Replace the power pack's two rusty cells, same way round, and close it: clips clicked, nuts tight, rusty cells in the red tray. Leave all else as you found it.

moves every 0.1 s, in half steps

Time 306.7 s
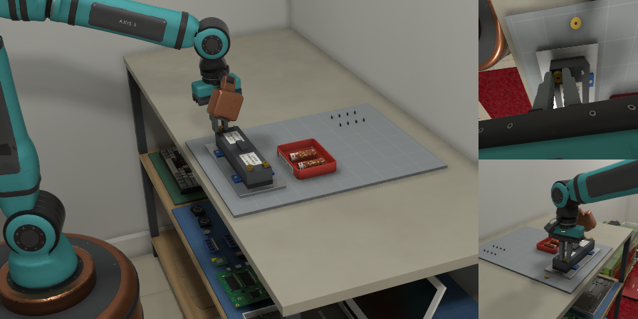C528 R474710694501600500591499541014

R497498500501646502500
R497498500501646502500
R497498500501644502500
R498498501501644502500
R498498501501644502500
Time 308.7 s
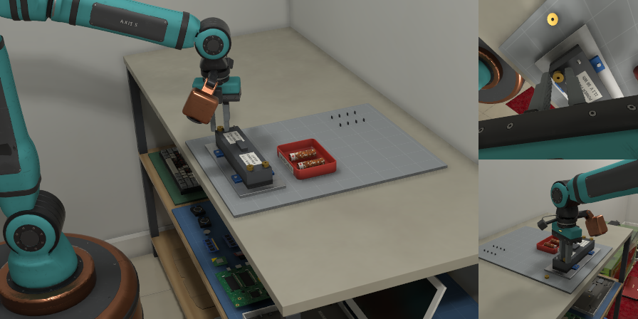C528 R474710694500600500600500502022

R498498501499352498500
R498498501500352497500
R498498501500352500500
R497498500500354500500
R497498500500354500500
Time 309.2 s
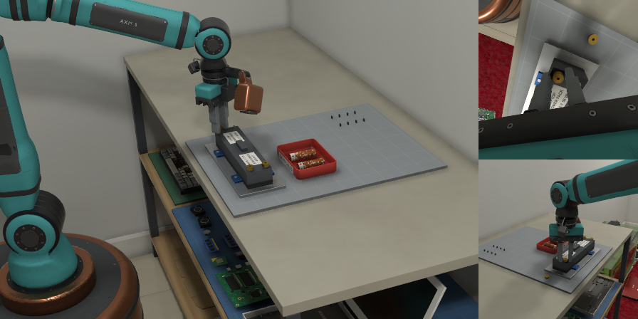C528 R474710694500600500550500587022

R499498498502354499500
R499498498502352499500
R499498498502352499500
R498498501500352500500
R498498501500352500500
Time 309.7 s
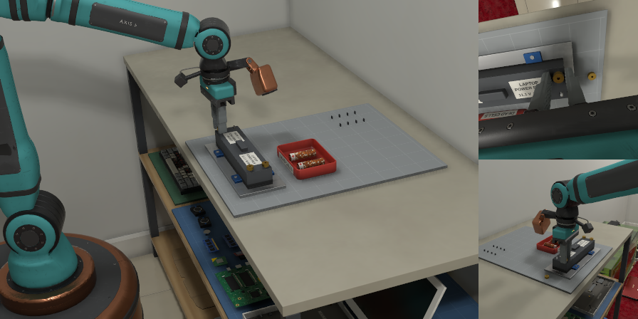C528 R474710694500600500452500588022

R498498501500352500500
R497498500500352500500
R497498500500354500500
R497498500500354500500
R500498500501354502500
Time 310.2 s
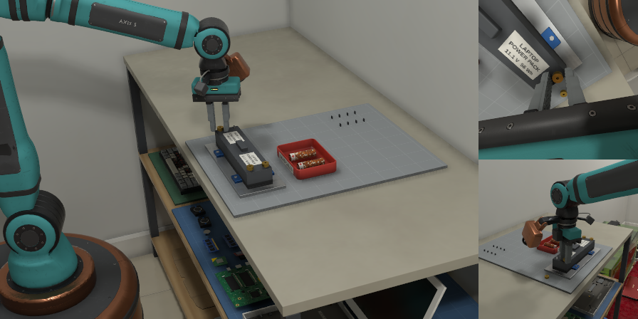C528 R474710694500600500400501504022

R500498500501368502478
R500498500501444502500
R497498500500532500500
R497498500500604500500
R497498500500636500500
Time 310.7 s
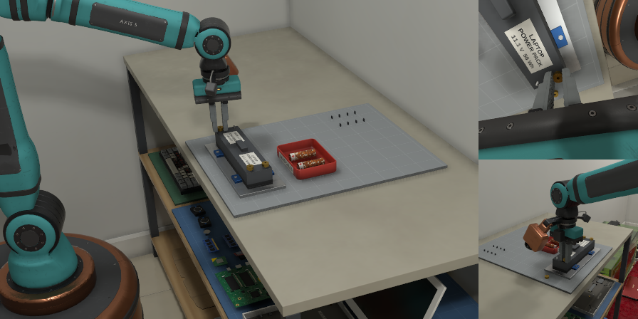C528 R474710694500600500400500496014

R497498500500648500500
R497498500500650500500
R497498500500650500500
R497498500500650500500
R497498500500648500500
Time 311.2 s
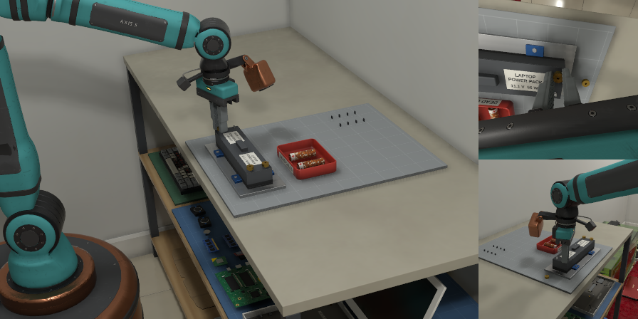C528 R474710694500600500446500584014

R497498500500648500500
R497498500500648500500
R497498500500648500500
R497498500498650501500
R497498500498650501500
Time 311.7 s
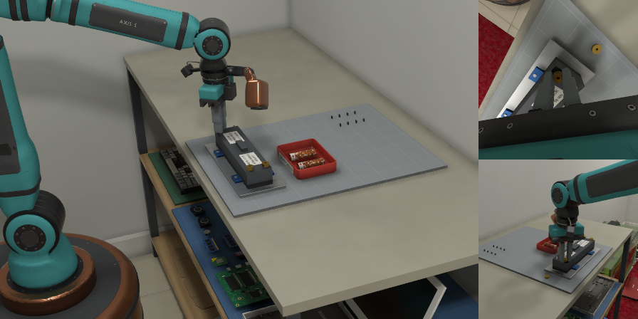C528 R474710694500600501545499589014

R497498500498648501500
R497498500498648501500
R497498500500648500500
R497498500500650500500
R497498500500640500500
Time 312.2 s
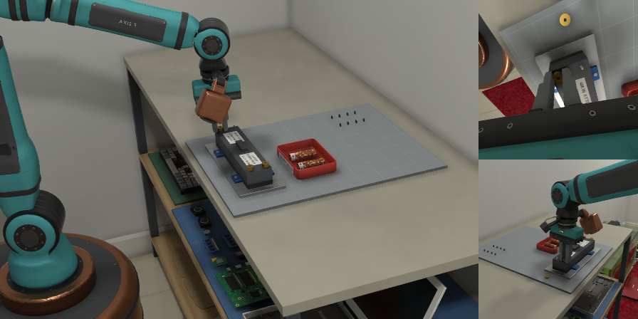C528 R474710694501600500600499508014

R497498500501600502500
hold
hold
hold
hold
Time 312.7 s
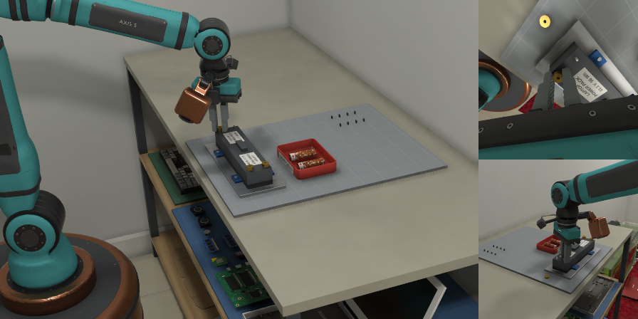C528 R474710694500600500597500476014

R497498500500504500510
R497496500500502500509
hold
hold
hold
R500494500500496500500
